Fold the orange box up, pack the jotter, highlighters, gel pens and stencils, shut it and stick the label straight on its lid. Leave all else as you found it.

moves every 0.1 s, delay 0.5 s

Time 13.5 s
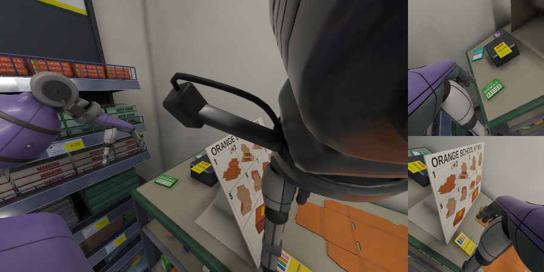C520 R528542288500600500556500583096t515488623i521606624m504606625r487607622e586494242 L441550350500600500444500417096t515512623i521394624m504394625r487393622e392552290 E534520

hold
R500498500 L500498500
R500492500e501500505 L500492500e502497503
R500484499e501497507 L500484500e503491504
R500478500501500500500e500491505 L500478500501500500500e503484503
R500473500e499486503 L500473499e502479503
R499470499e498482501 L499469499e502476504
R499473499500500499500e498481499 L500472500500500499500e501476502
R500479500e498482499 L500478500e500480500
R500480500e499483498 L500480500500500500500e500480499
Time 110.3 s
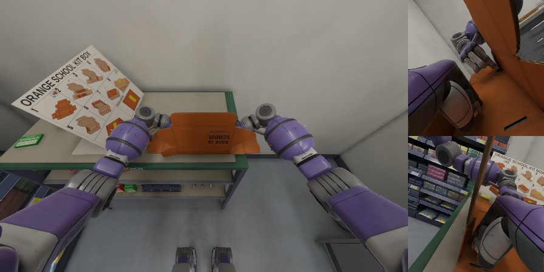C552 R519621331463589474407464507000t521544580i517548625m506544574r490540566e583586277 L494622346551586501414551499000t522456581i517453624m506456575r490460566e433590278 E500552

R538493537505526501500i500501500
R540502540506529501500i500502501 Li498493502
R537506541506528501500i500502501
R524517541504518500500
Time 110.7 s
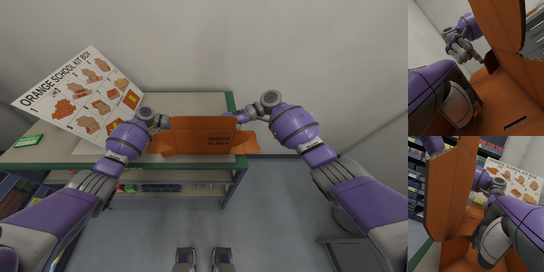C552 R521609337463589475407464509000t521544580i517548624m506544574r490540566e585580282 L494622345551586501414551499000t522456581i517453624m506456575r490460566e433590278 E500552

R511529538503509500500 Li498493502
R501536525
R500535509
R500522495500500499500
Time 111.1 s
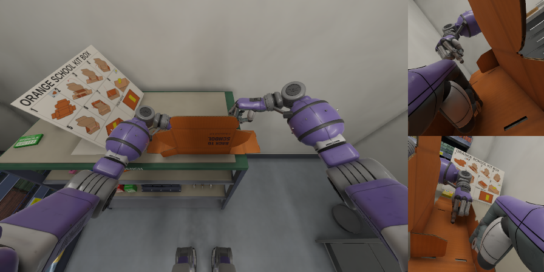C552 R537603355456590497417461540000t521544580i518546624m506544574r490540566e592578278 L494622346551586501414551499000t522456581i517453624m506456575r490460566e433590278 E500552

R500509487
R501500482502497498500
R501497478503494497500
R498495476504492497500
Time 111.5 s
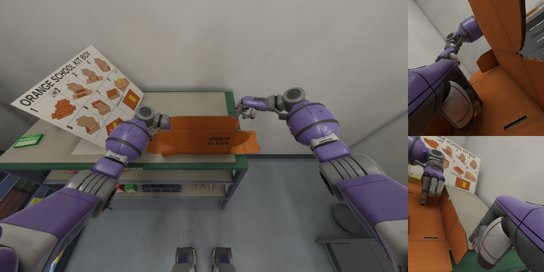C552 R542613367456590505423459549000t521544580i518548625m506544574r490540566e586578283 L494622345551586501414551499000t522456581i517452625m506456575r490460566e433590277 E500552

R494494477505490497500i499500500
R488495479506489497500e509500490
R484496482506490497500
R479498486507490497500
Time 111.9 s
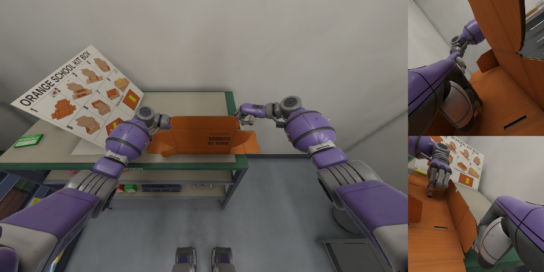C552 R542618361458591506421460546000t521544580i518548625m506544574r490540566e589582277 L494622346551586501414551499000t522456581i517452625m506456575r490460566e433590278 E500552

R476500490507491497500
R474499496507493498500
R474499502508495498500 Li499495501
R476501509509496498500
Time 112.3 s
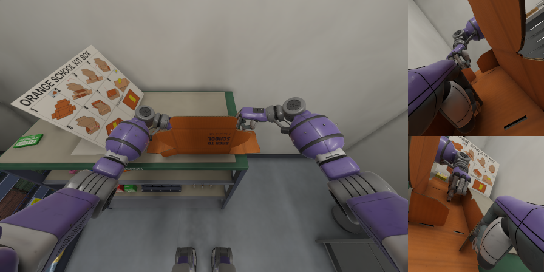C552 R539616353461592507414461534000t521544580i517548625m506544574r490540566e592583273 L494622346551586501414551499000t522456581i517452625m506456575r490460566e433590278 E500552

R478504514509496498500
R484508515508496499500 Li499494501
R487509512507496499500i499502501 Li498493502
R493507508
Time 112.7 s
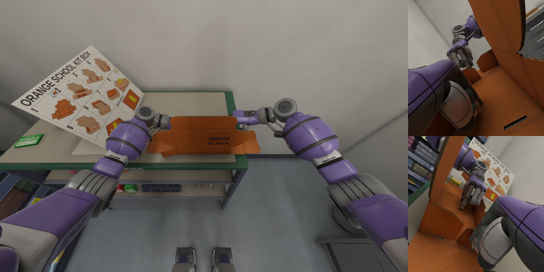C552 R530615349464593512409463519000t521544580i517547624m506544574r490540566e591584272 L494622346551586501414551499000t522456581i517452625m506456575r490460566e433590278 E500552

R498501502502499500500
R502491493
R503479485i499503501 Li499495501
R505469484
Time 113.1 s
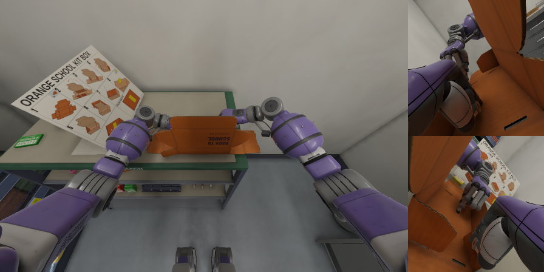C552 R521616353466591521407463509000t521544580i517547624m506544574r490540566e585585276 L494622346551586501414551499000t522456581i517453624m506456575r490460566e433590278 E500552

R505467491498500500500
R507476514488501502500
R507490537478503504500i500499500
R505500545478503503500 Li499493502
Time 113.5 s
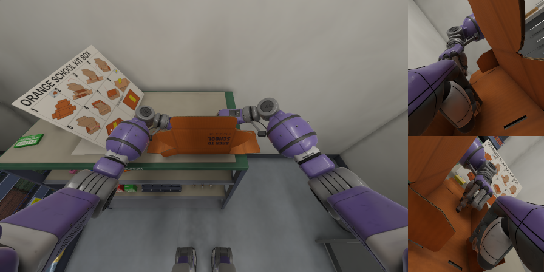C552 R519615353466591525407463505000t521544580i517547624m506544574r490540566e586586275 L494622346551586501414551499000t522456581i517451625m506456575r490460566e433590278 E500552

R503505542485501502500i500498500
R502508537491501501500
R501516525 Li499495501
R501523512
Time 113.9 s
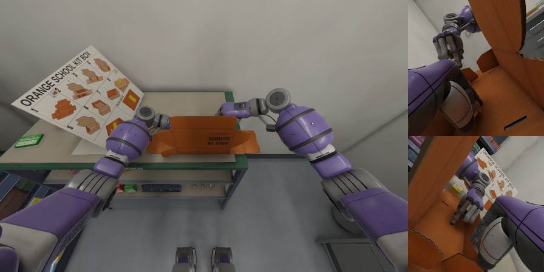C552 R521604351465592519407463508000t521544580i517550625m506544574r490540566e588582278 L494623346551586502414551499000t522456581i517452624m506456575r490460566e433590278 E500552

R501521497
R501510485500500500500 Li499494501
R501504479
R501502480
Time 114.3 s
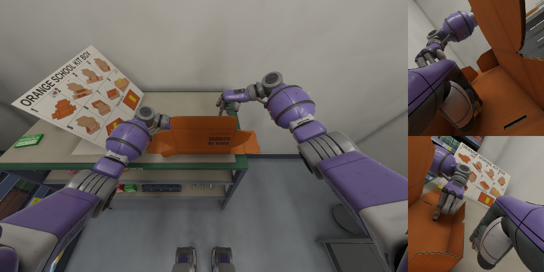C552 R522605369461592497409462520000t521544580i517547624m506544574r490540566e571568298 L494623346551586501414551498000t522456581i517451625m506456575r490460566e433590278 E500552

R501501487 Li498493502
hold
R500500506t501500500
R500499513 Li499495501
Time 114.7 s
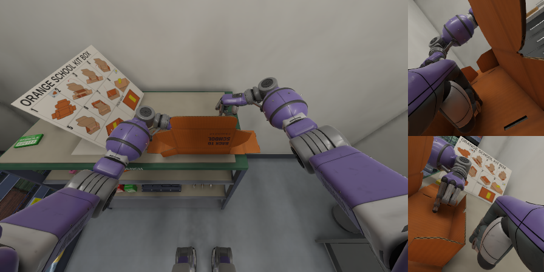C552 R523612366461592497409463520000t521544580i517546624m506544574r490540566e574574293 L494623346551586501414551499000t522456581i517452624m506456575r490460566e433590278 E500552

R500498513
hold
hold
Li499497501
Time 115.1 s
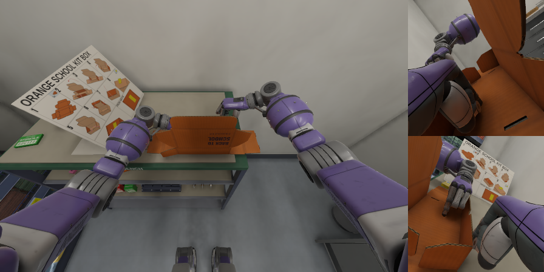C552 R523612361462592497409463520000t520544580i517547624m506544574r490540566e577576290 L494622346551586501414551499000t522456581i517451625m506456575r490460566e433590278 E500552

hold
Li499498501
R509494500
R527480499502501501500
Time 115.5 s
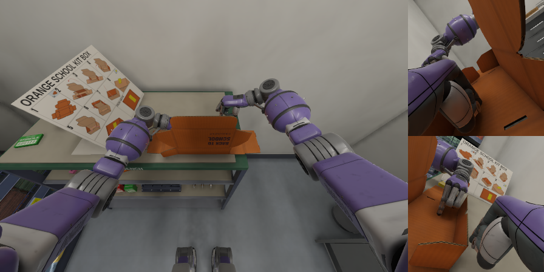C552 R523611365461592497409463520000t521544580i517547624m506544574r490540566e574573294 L494622346551586501414551499000t522456581i517450625m506456575r490460566e433590278 E500552

R543474494507502505500e537502481 Li499498500
R550482482514504510500 Li500499500
R552492471520506515500
R549498466523507517500 Li499500500
R548504466522507516500 Li500501500
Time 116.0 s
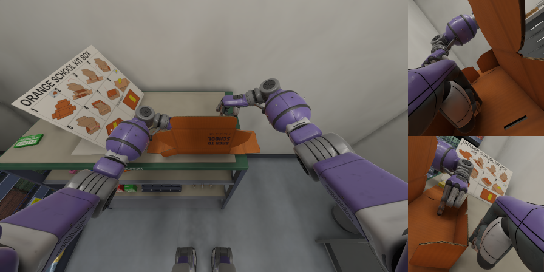C552 R525609365461592497409462520000t521544580i517547624m506544574r490540566e577573292 L494622346551586501414551499000t522456581i517450625m506456575r490460566e433590278 E500552

R545514468518506514500 Li500502499
R541524472513505510500 Li501504499
R532530479507503505500 Li500503499
R521527487 Li501505498
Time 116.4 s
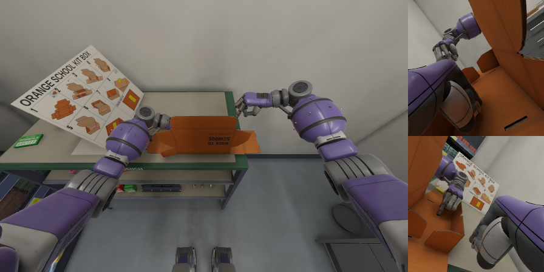C552 R542602359451586516416449516000t521544580i517547624m506544574r490540566e591579279 L494622346551586501414551499000t522456581i517451625m506456575r490460566e433590278 E500552

R509515495 Li500503498
Li500501499
Li500503499
hold
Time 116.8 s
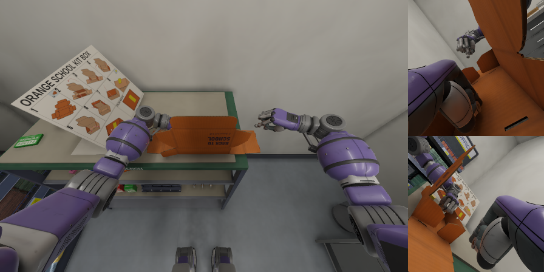C552 R562606345439566543429430507000t521544580i517547624m506544574r490540566e598589254 L494622346551586502414551499000t522456581i517452625m506456575r490460566e433590278 E500552

Li500502499
Li500501499
Rt500501506i499509502m500500503r500500501 Li500500499
Rt498495525i499526505m499504520r500498511 Li500502499
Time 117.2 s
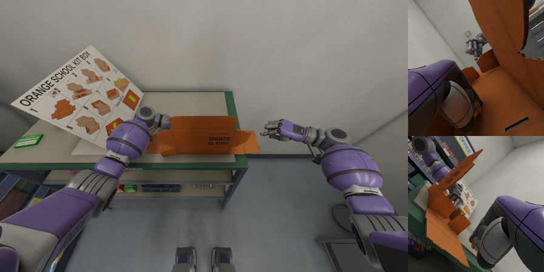C552 R565612343438566543429429506000t521544580i517547624m506544574r490540566e597589254 L494622346551586502414551499000t522456581i517454624m506456575r490460566e433590278 E500552

Rt496473541i498544503m498525542r499510538
Rt495450537i503547500m498549546r498538553
Rt496449519i501536495m499557530r498564543
Ri504522496m500535511r499558519
Rt499486498i503511497m500520501r500527502 Li500501500
Rr500512498
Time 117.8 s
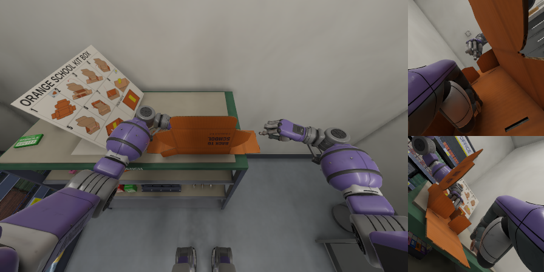C552 R565612343438566543429430506000t520543595i516560628m505544586r490539572e597589254 L494622346551586502414551499000t522456581i517454624m506456575r490460566e433590278 E500552

Rt500505501i501497501m500499499r500502499
R500502501t500511501i500489501m500490499r500497499 Li500499500
R500504501t500513501i500488501m500489500r500489499
R499506501t500512500i500488500m500488500r500489500
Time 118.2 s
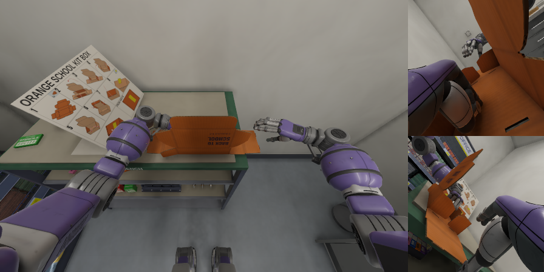C552 R565612343438566543429430506096t515489623i520604625m504600626r488602623e597589254 L494622346551586502414551499000t522456581i517454624m506456575r490460566e433590278 E500552

R499506501t500512500i500489500m500488500r500488500
R500505501t500512500i500489500m500488500r500487500 Li499500500
R500505500t500513500i500489500m500488500r500488500
R500506500t500512500i500489500m500488500r500488500 Li500499500
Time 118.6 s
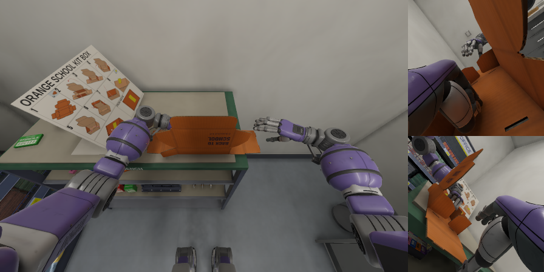C552 R565612343438566543429430506086t515496624i521598626m504598625r488601622e597589254 L494622346551586502414551499000t522456581i517453624m506456575r490460566e433590278 E500552

R500506500t500510500i500488500m500488500r500488500 Li499499500
R500505501t500508500i500495500m500495500r500490500 Li499498501
R500505501t500502500i500494500m500495500r500495500
R500506501t500503500m500498500r500497500
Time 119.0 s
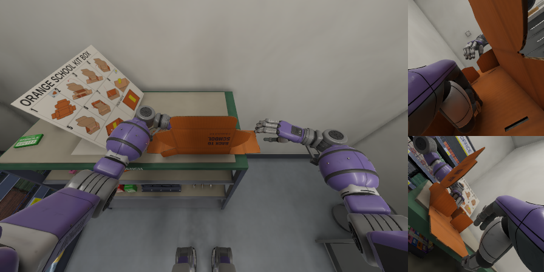C552 R565614343438566543429430506058t515511624i521584626m504583625r488585622e597590254 L494622346551586502414551499000t522456581i517453624m506456575r490460566e433590278 E500552

R500506501t500502499i500496499
R500511501t499500500i500499500 Li500501500
R500516501t500501500
R500517501
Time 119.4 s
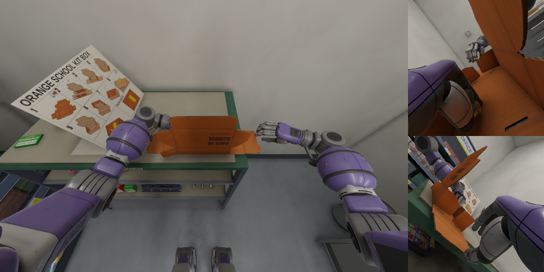C552 R565617343438566543429430506034t515523625i521572626m504571625r488571622e596590255 L494622346551586502414551499000t522456581i517452625m506456575r490460566e433590278 E500552

R500512501t500501500
R494507501500499500500
R486504500
R482499500500500500500e498504494
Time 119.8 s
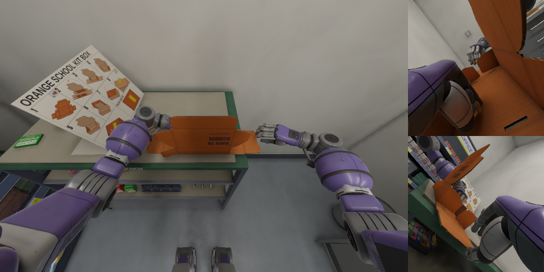C552 R565620342438566543429430506030t515524624i521569625m504570625r488570622e595591255 L494622346551586501414551499000t522456581i517451625m506456575r490460566e433590278 E500552

R482496500e499503493
R485492501
R487489501500500499500
R492491501
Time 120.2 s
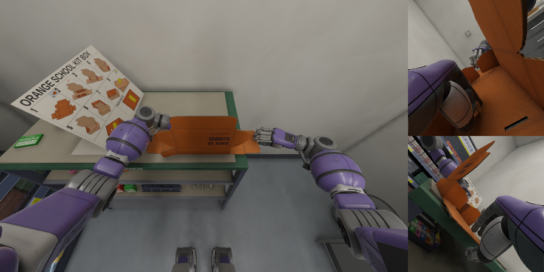C552 R563624343438566543429429506030t515524624i521569626m504570625r488570622e593592257 L494622346551586501414551499000t522456581i517452625m506456575r490460566e433590278 E500552

R497496501500500499500
hold
hold
R499497500499500498500i500497500m500498500r500498500
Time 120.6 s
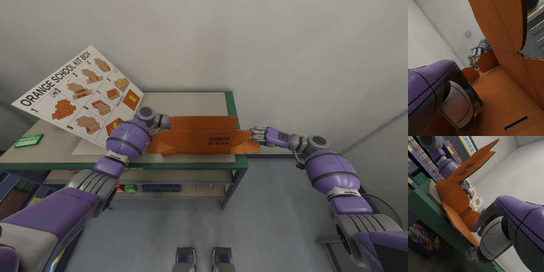C552 R556622343438566543429430506030t515524624i521569626m504570625r488570622e592593254 L494623346551586501414551499000t522456581i517452625m506456575r490460566e433590278 E500552

R498493500499500497500i500494500m500495500r500495500
R498492501500500496500i500494500m500495500
R500493501500500497500i500494500m500495500r500495500
R501493501500500498500i500494500m500495500r500495500
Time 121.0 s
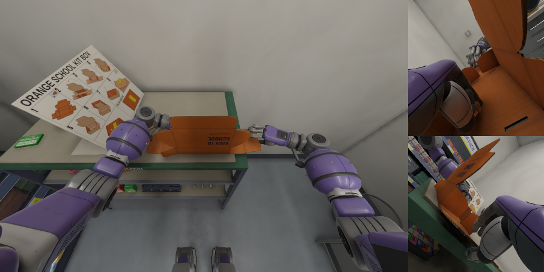C552 R555620343439567543428431506030t515524624i521569626m504570625r488570622e592593253 L494622346551586501414551499000t522456581i517452625m506456575r490460566e433590278 E500552

R502494501499500498500i500494500m500495500r500495500
R502495501500500497500i500493500m500495500r500495500
R503495500500500497500i500493500m500495500r500495500
R503496498500500498500i500493500m500495500r500495500
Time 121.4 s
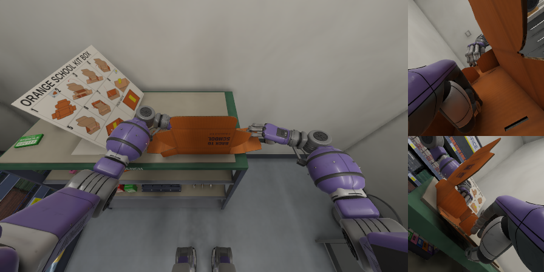C552 R554617343442570543425434506025t515524624i521563626m504564625r488565622e594592252 L494623346551586501414551499000t522456581i517452625m506456575r490460566e433590278 E500552

R503497497499500498500m500494500r500495500
R501498497m500494500r500495500
Rt500504500i500496499m500500499r500493500
Rt501509499i500495498m500500499r500493500
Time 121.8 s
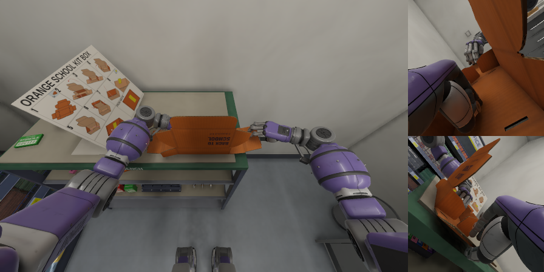C552 R555615343445572543423437506019t515524624i521557626m504559626r488559622e596591252 L494623346551586501414551499000t522456581i517452625m506456575r490460566e433590278 E500552

Rt501514497i500493497m500500498
Rt501515496i500493497m500498499
R500501501m500498499
Rt501511497i499491496m500497499
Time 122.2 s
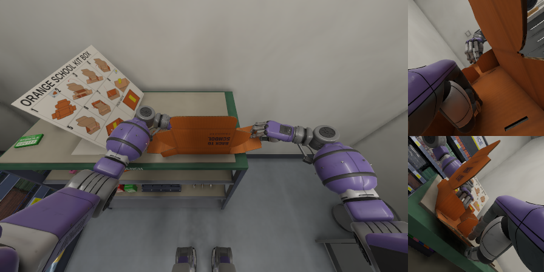C552 R556614341446573542421439507012t515524625i521550626m504552625r488552622e598590250 L494623346551586501414551499000t522456581i517452625m506456575r490460566e433590278 E500552

hold
R499499501500500498500i498490496m500497500 Li500500499
R490488501499500489500
R480476501498500480500t501511497
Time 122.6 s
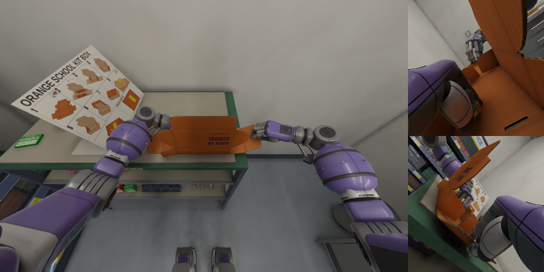C552 R556614341446573542421439507003t515531623i521548624m504552624r488547622e598590250 L494623346551586501414551499000t522456581i517452625m506456575r490460566e433590278 E500552

R473472501497499478500t501513497m500498500 Li500499500
R469476501496498479500
R468482502493498482500
R467485502492498484500t503513497r500498499 Li499498500
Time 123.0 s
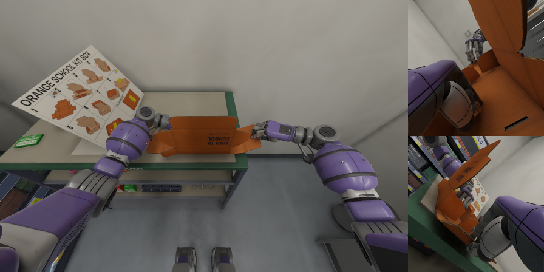C552 R555613341448575542420440507001t515531623i521547624m504549623r488547622e598590251 L494623346551586501414551499000t522456581i517452624m506456575r490460566e433590278 E500552

R465488502491498484500 Li499497500
R464492503490498482500i500495498r501496498 Li499497501
R465497503489499482500t504514496r501495498 Li499496501
R466502503490500482500t505515496 Li499496501
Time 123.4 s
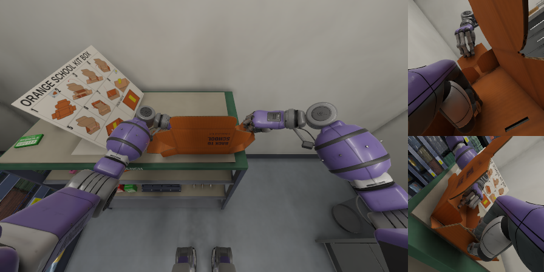C552 R545603341473589537406468508000t514532624i520544624m504547624r488548622e604583256 L494623346551586502414551499000t522456581i517453624m506456575r490460566e433590278 E500552

R467506503490501484500
R470509503491501486500 Li499495501
R474509503491501490500t506516496
R479509503492501495500 Li499494501
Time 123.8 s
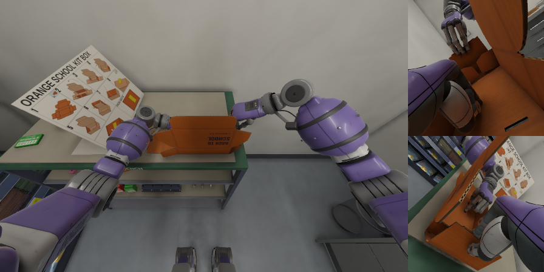C552 R533598341496597525401494508000t513530624i521544623m504547624r487549622e599577272 L494623346551586502414551499000t522456581i517452624m506456575r490460566e433590278 E500552

R487508502
Li499494501
R499504501499500501500t507517496i498491496r501495497
hold
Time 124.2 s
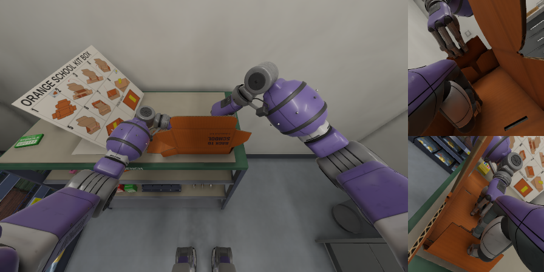C552 R520599342520597512402519509003t513529624i522546624m504547624r487549623e583573290 L494623346551586502414551499000t522456581i517452625m506456575r490460566e433590278 E500552

Li499493501
Rt507514497i497493497m500500499r501496498
Rt502505499i499498499m501500500r500498499
Rt500499500i500501500m500501500r500501500 Li499493501
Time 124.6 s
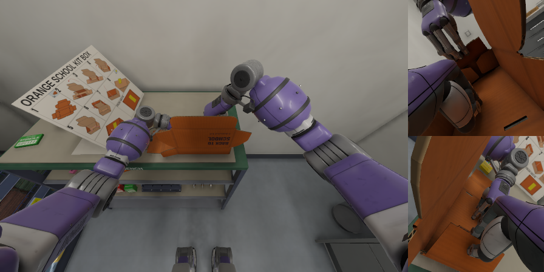C552 R517600342523597508403522509004t513528624i522547624m504548624r487549623e579572292 L494623346551586502414551499000t522456581i517451625m506456575r490460566e433590278 E500552

Rt500499500 Li499493501
Rt500499500i501502501m499502500r500502500 Li499493501
Rt501499500i501503501m500503500r500503500 Li499492501
Rt501497500i501508501m500507501r500506500
Rt502493500i500519501m500515501r500517501
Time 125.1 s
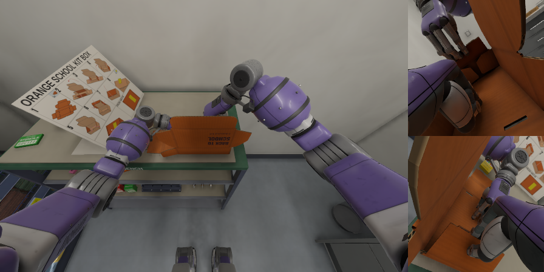C552 R517600342523597508403522509005t513527624i522547625m504548624r487549623e579572292 L494623346551586502414551499000t522456581i517451625m506456575r490460566e433590278 E500552

Rt503487499i500523501m500516501r500520500
Rt504486499i499522499m500518501r501514499
Rt503489499i498513499r501509498
Rt503495499m500507500r500505499
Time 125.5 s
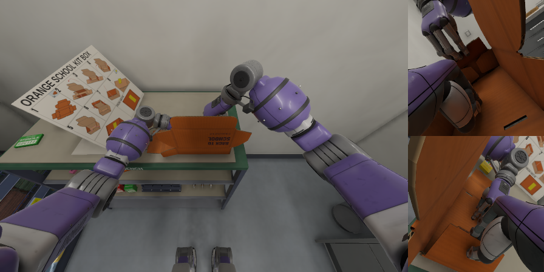C552 R517601341522597508403522509011t512523625i523548625m504551624r487553622e579573291 L494623346551586502414551499000t522456581i517450625m506456575r490460566e433590278 E500552

Rm500503500r500504500
R499496501t501502500 Li498492502
R497489501t501504501
R499481501t500505501 Li498492501
